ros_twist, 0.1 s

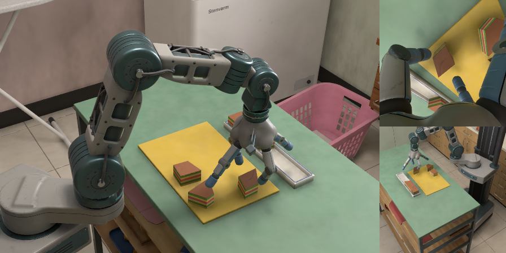R 503 -294 79, 0 0 -100, 18 98 0, 66, tips 0 -42 158, 124 0 138, 0 43 158, -124 0 138. Base. Camera -356 -944 982, 57 57 -59, 71 -70 1

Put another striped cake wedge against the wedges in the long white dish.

twist: {linear: {x: 0.005, y: -0.002, z: -0.026}, angular: {x: 0.00, y: 0.00, z: 0.00}}
gripper: {position: 0.066}
thumb: {thumb_x: 0.000, thumb_y: 0.000, thumb_z: 0.000}
index: {index_x: 0.000, index_y: 0.000, index_z: 0.000}
middle: {middle_x: 0.000, middle_y: 0.000, middle_z: 0.000}
ring: {ring_x: 0.000, ring_y: 0.000, ring_z: 0.000}
cmd_vel: {linear: {x: 0.000, y: 0.000}, angular: {z: 0.00}}
